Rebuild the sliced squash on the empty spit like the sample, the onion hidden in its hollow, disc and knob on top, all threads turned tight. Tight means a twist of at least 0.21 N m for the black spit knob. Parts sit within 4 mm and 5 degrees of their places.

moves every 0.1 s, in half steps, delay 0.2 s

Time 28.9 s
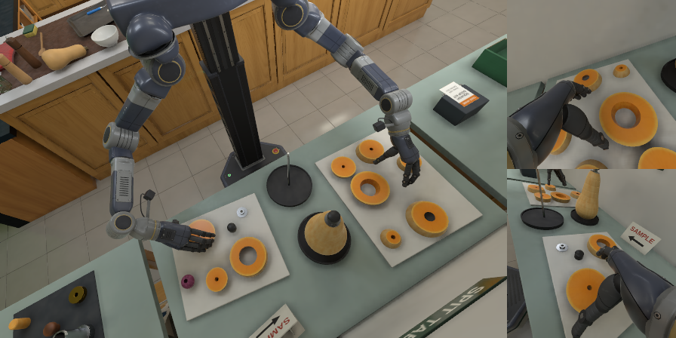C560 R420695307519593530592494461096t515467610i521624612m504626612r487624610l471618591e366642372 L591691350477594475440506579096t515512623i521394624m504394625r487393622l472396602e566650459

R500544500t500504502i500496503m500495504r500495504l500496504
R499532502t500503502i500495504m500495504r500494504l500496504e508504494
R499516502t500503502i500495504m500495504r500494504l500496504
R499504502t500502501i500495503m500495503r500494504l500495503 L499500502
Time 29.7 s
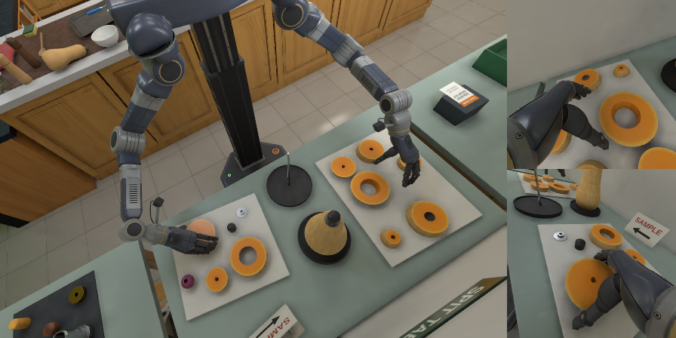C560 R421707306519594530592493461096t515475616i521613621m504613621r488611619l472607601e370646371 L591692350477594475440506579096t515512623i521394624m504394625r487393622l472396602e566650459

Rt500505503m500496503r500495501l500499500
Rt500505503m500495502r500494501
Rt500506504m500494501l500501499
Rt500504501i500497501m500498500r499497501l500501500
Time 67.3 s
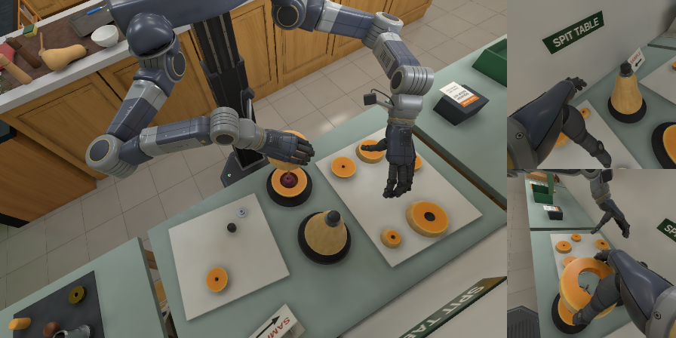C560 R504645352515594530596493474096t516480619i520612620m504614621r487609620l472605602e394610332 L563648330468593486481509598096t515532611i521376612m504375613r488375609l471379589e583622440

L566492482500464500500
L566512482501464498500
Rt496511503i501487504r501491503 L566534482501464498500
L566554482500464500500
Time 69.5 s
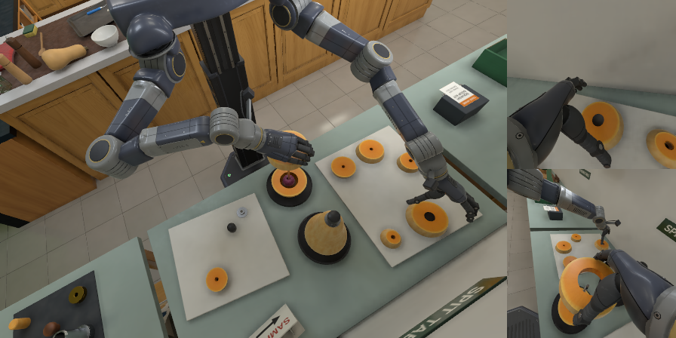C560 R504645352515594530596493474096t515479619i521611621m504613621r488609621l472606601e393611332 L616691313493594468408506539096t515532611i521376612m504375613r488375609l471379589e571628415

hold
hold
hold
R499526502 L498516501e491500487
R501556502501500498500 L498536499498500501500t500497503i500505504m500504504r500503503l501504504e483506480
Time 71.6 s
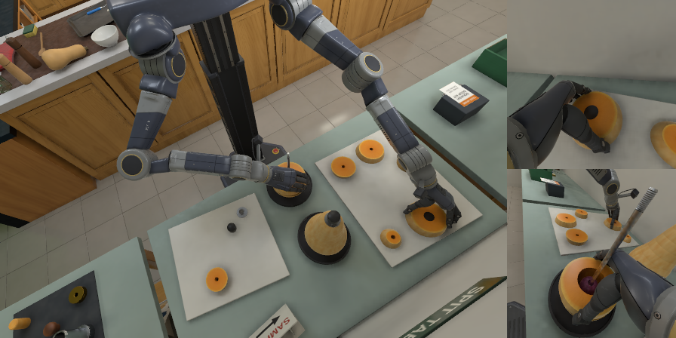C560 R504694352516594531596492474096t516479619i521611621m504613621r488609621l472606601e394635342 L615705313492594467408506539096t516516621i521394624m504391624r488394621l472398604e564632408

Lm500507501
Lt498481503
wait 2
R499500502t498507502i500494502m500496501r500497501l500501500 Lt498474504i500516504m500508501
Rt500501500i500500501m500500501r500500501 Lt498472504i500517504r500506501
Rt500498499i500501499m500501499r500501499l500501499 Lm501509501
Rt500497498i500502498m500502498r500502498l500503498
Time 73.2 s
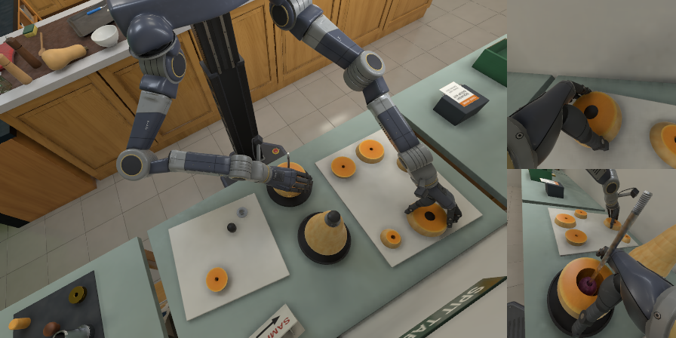C560 R504692351516594531596492474096t515468611i521623613m504624614r487624611l471618592e393634341 L615704313492594467408506539096t515513622i521395625m504393624r488395621l472398604e566632410

R472472412500502500500 L490462505500502500500
R462472416500506500500e481484501 L483458508500504500500
R446468428500512500500e466480509 L472456510500508500500
R431464444502518501500e451480519 L462456514500510500500
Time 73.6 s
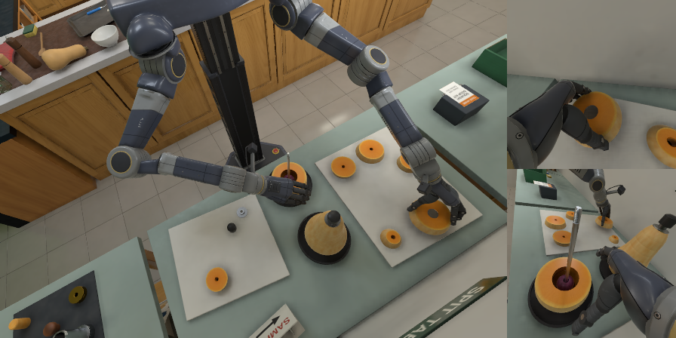C560 R500685336516594531596492474096t515469612i521623613m504624614r487625610l471618591e390630340 L615697313492594467408506539096t515513622i521395625m504393624r488395622l472398604e570630414

R418462461503522503500e438478527 L451458519500512500500
R412462474503526503500e431474536 L439460524500516500500t498477502r501507502e521494542
R408462479503528503500e431472544 L430458525500520500500e521492542
R408464481503528503500e433472549 L424454525499522502500e517492541
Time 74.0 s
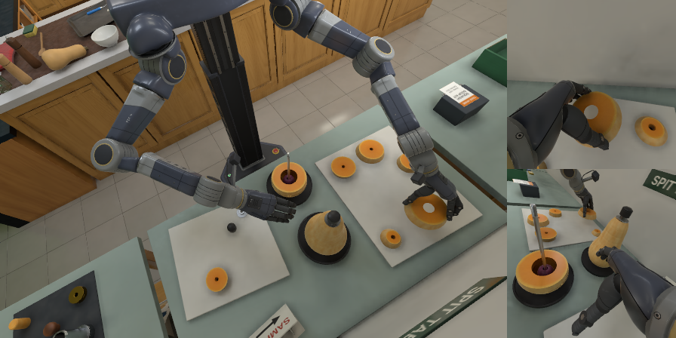C560 R486677323519594530592493462096t515469612i521623613m504624614r487625610l471618591e379625344 L607688316490594467411506546096t515513622i521395625m504392624r487394622l472398604e575629423

R410464481503528503500e439472551 L417452527501522502500e514494538
R410462481503528503500e445470552 L414448529501524502500t497479502i499520504m500512501e513490533
R410462481503528503500e450472556 L412450530500524500500e512488529
R411464482503526503500e456472556 L414450531500524500500e512484524
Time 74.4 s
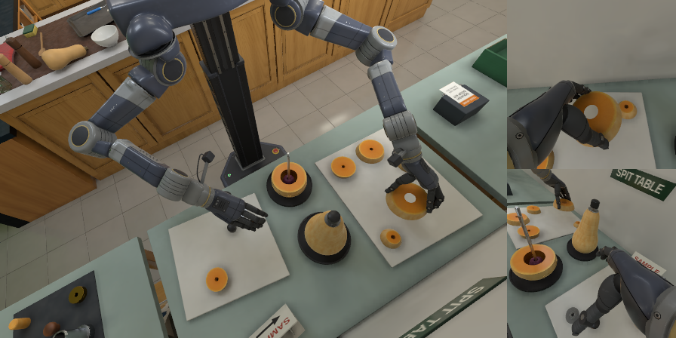C560 R466669318524593527582496442096t515469612i521623613m504624614r487625610l471618591e363618356 L590678321485594469419506559096t515512623i521395624m504392624r488394622l472398604e579628433

R417466484503524503500 L414450529501524502500e509482517
R427470487503522503500 L415448527501524502500e509482511
R445476490501518502500 L413448526499524502500e508482507
R461482492501512502500 L414450529499524502500e508478502
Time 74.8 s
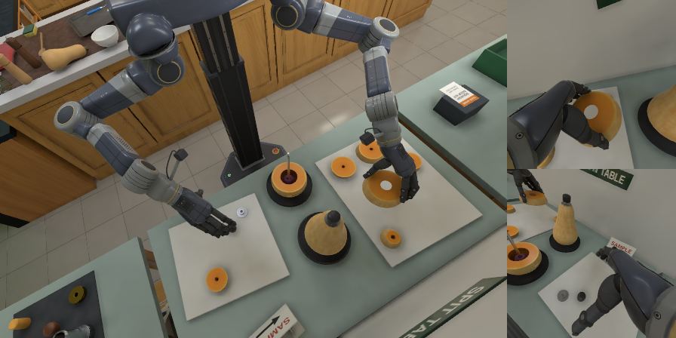C560 R446661313527593524568499427096t515469612i521623613m504624614r487625610l471618591e353612369 L571668328480594473431506572096t515512623i521395624m504392624r488394622l472398604e581625439

R480490498502506501500 L414450529502524501500t496480502m501512502
R494498500 L414448529502524501500
L412448528499524502500
L414450529499524502500e503476482
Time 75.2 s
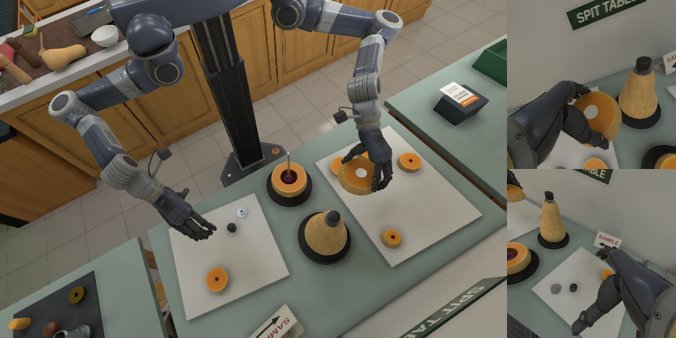C560 R437657311529593522560500420096t515469612i521623613m504624614r487625610l471618591e350609375 L552657334476594477445506583096t515512623i521395624m504392624r488394622l472398604e583621440

L412456530502522501500e503476476
L408462529500520500500e501476469
L405474530499518502500
L405486532501516502500t497481502
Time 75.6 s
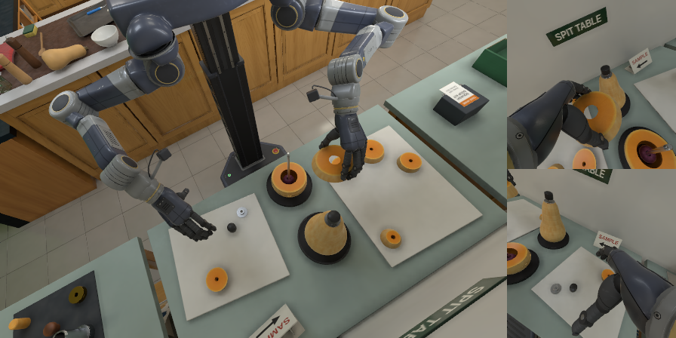C560 R437657311529593522560500420096t515469612i521623613m504624614r487625610l471618591e350610375 L533647341472594482460506591096t515512623i521395624m504392625r488394622l472398604e584616437

L411496532500512500500
L422504529500508500500
L441508522e488502463
L462510516500504500500e489498474
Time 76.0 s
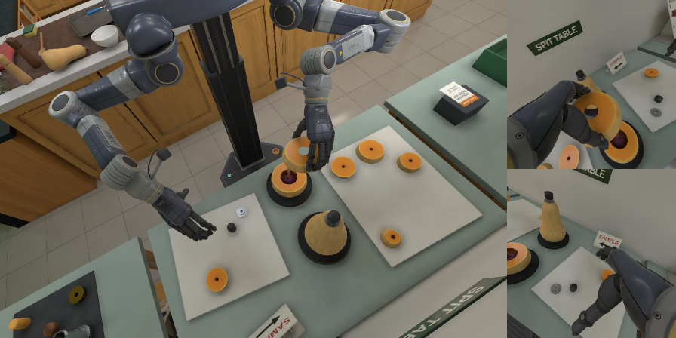C560 R437658311529593522560500420096t515469612i521623613m504624614r487625610l471618591e350610375 L512643347470594485471506595096t515512623i521395624m504392625r488394622l472398604e582615427

L481506509
hold
hold
hold
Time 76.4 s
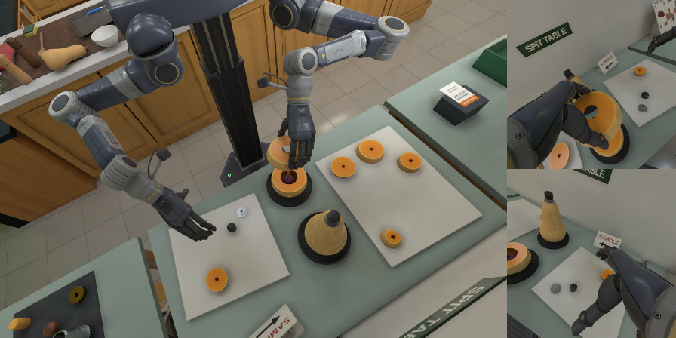C560 R437658311529593522560500420096t515469612i521623613m504624614r487625610l471618591e350610375 L503645351469594486474506596096t515512623i521395624m504392625r488394622l472398604e579615421

hold
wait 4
L503498505
L505498506t498481502i500521504m500513501r501508502
hold
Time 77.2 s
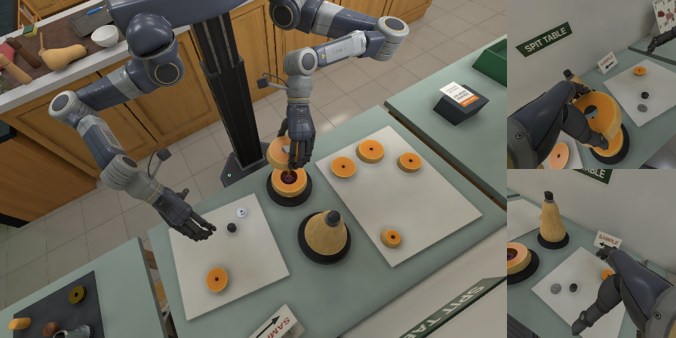C560 R437658311529593522560500420096t515469612i521623613m504624614r487625610l471618591e350610375 L503646351469594486474506596096t515512623i521395624m504392625r488394622l472398604e579615421

hold
hold
L503520505
L505546506
L503566505e496536520
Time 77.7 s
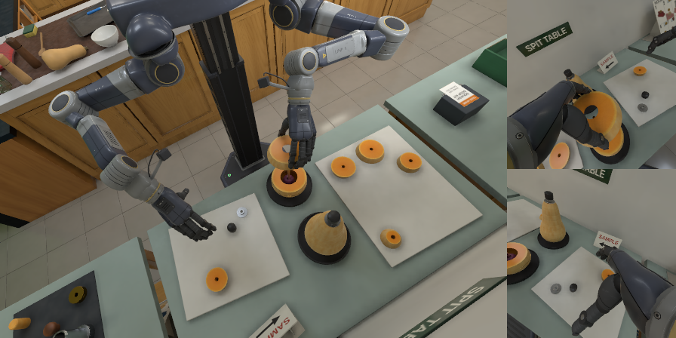C560 R437658311529593522560500420096t515469612i521623613m504624614r487625610l471618591e350610375 L503646351469594486474506596096t515512623i521396625m504393625r488394622l472398604e580615422

L503576503500500500500e494540521
L501576502e491542522
L499570504e490538520
L501564504e490534518
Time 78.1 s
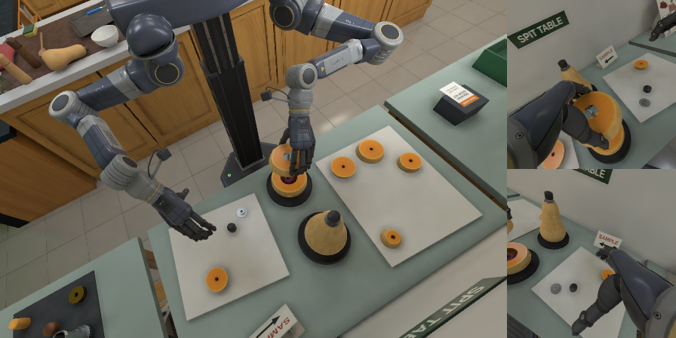C560 R437658311529593522560500420096t515469612i521623613m504624614r487625610l471618591e350610375 L504659351469594486474505596096t515512623i521396625m504393625r488394622l472398604e579623426

L501556504e491530516
L501548502e492524512
L501540502
L499534504
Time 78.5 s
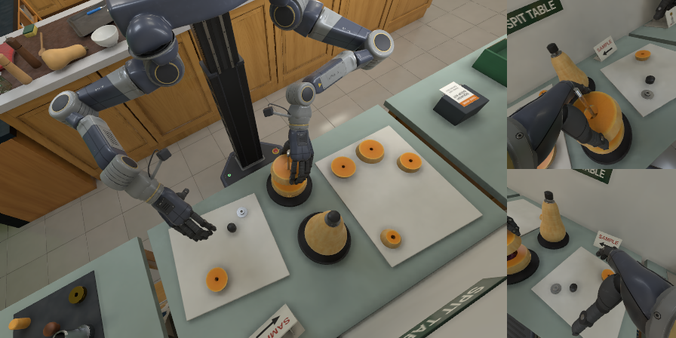C560 R437658311529593522560500420096t515469612i521623613m504624614r487625610l471618591e350610375 L504674351469594486474505596096t515512623i521396625m504393625r488394622l472398604e577631431

L499528504500500500500
L501524502
L501518502
L501514502
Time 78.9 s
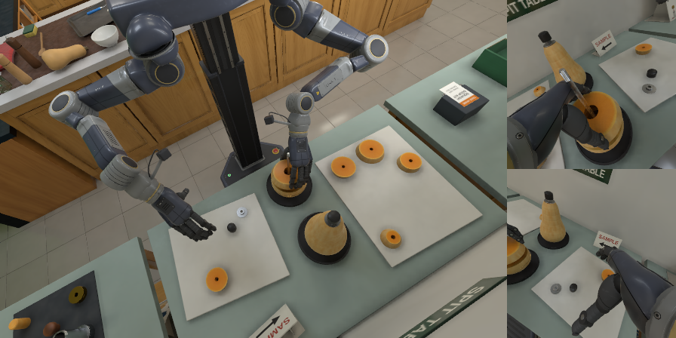C560 R437658311529593522560500420096t515469612i521623613m504624614r487625610l471618591e350610375 L503683351469594487474505596096t515512623i521396625m504393625r488394622l472398604e575636433

L501510502
hold
L499500502
hold
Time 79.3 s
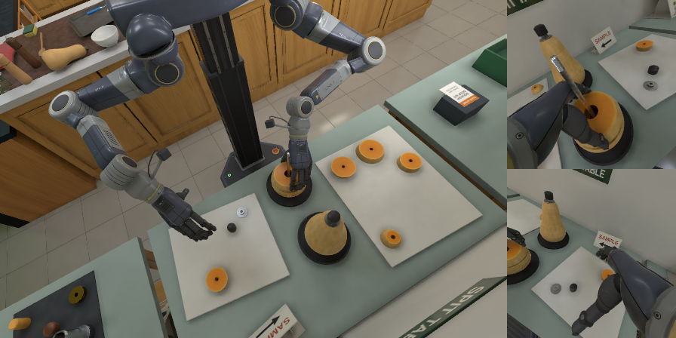C560 R437658311529593522560500420096t515469612i521623613m504624614r487625610l471618591e350610375 L504687351469594487474505596096t515512623i521396625m504393625r488394622l472398604e574638434

hold
hold
L501500502t498490502i499510503m500506501r500504501
Lt499500500i499500500m500500501r500500501
Lt500501500i500499500m500498499r500498499l500499499
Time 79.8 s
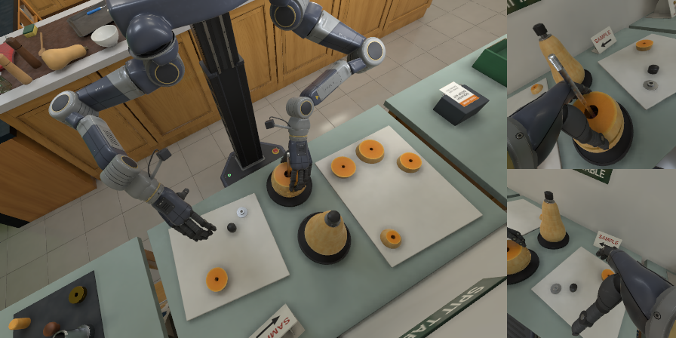C560 R437658311529593522560500420096t515469612i521623613m504624614r487625610l471618591e350610375 L504687351469594487474505596096t515512623i522396625m504393625r488394622l472398604e574638434

Lt500502499i500498499m500497498r500497498l500498499
Lt500501499i500497499m500497497r500497498l500496498
Lt500504498i500491495m500493495r500492495l500495497
Lt499511494i500487492m500491493r500489492l500487490
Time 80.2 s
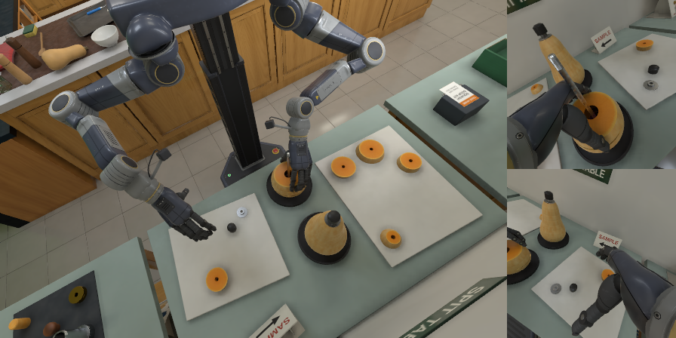C560 R437658311529593522560500420096t515469612i521623613m504624614r487625610l471618591e350610375 L504687351469594487474505596096t516516621i522393624m504390624r488392621l472399604e574638434

Lt497511493i500490493m500490494r500492495
Lt498506496i500496496m500496498r500495497
Lt500500498i500497496r500498499l499495495
Lt502499500i500499498l499497497
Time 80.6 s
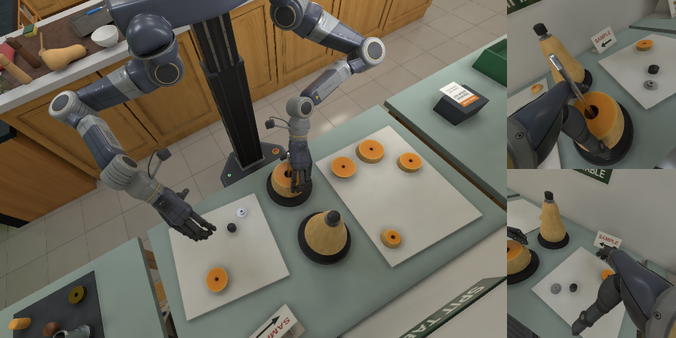C560 R437658311529593522560500420096t515469612i521623613m504624614r487625610l471618591e350610375 L504687351469594487474505596096t515526616i521382619m504381617r488382614l472389597e574638434

L501494504t501499500l499497497
L508476507e511480499
L524460509e521464506
L552460515e534450533
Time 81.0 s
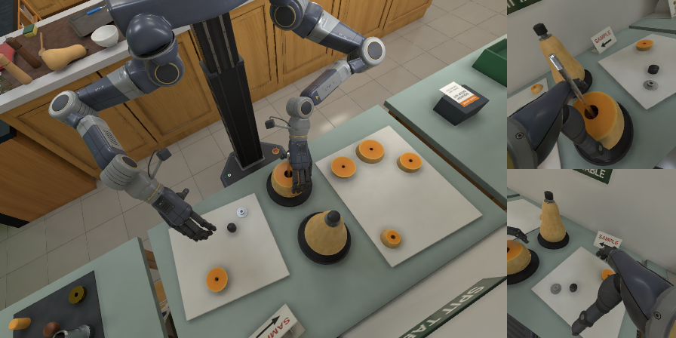C560 R437658311529593522560500420096t515469612i521623613m504624614r487625610l471618591e350610375 L504687351469594487474505596096t515526615i521381615m504380617r488380613l472387596e574638434

L579468521t500498502i500502502m500504503r500504503l499500500
L594476528t500496503i500503503
L595482530500496500500i500502502m500501501
L594488534500492500500t500493502i500503501m500502500e517440576
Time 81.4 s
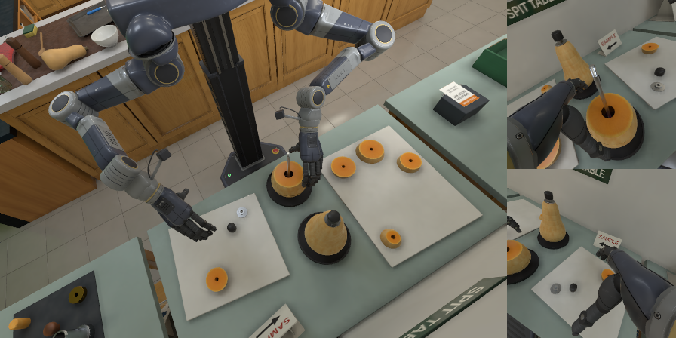C560 R437658311529593522560500420096t515469612i521623613m504624614r487625610l471618591e350610375 L514679354469594486474505596096t515525615i521381616m504381618r488381614l472387596e581627441

L594496536500490500500t500500499e511440574
R499498502 L593504538500488500500t500499500i500502501e501454573
L591510539500484500500t500495502i500504502m500502501e494466569
L589512543500482500500t500488504i499507503m500503501e490466562
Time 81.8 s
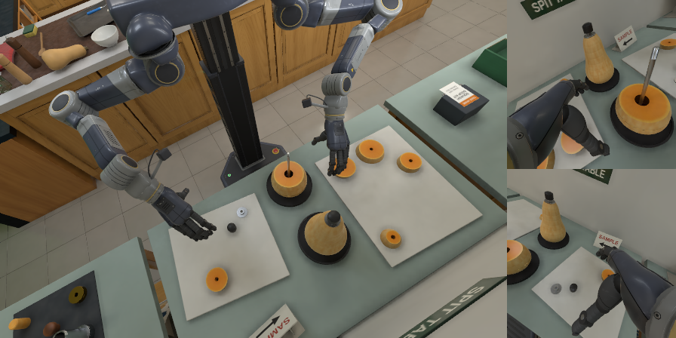C560 R437658311529593522560500420096t515469612i521623613m504624614r487625610l471618591e350610375 L536676361470594485469506595096t515519618i521385618m504384619r488384616l472389597e585614459

L589514543500482500500t500504499i500498500m500499501
L590514541500482500500t500507498m500498500
L590514541500482500500
L589514543500482500500i500499499
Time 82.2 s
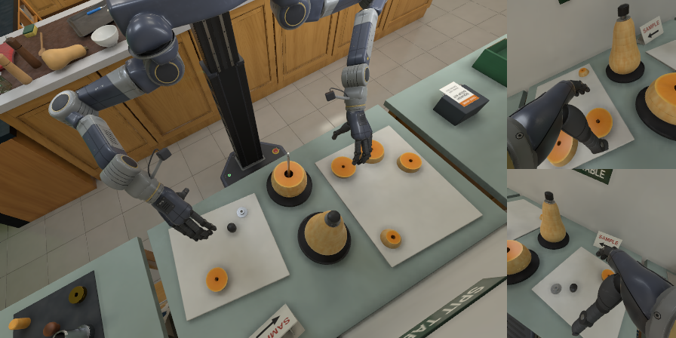C560 R437657311529593522560500420096t515469612i521623613m504624614r487625610l471618591e350609375 L556679369472594481457506590096t515514620i521389620m504386620r488384616l472389597e583607474

L586516542498482499500
L577526537499484498500
L564534531501488498500
L540536520500492500500
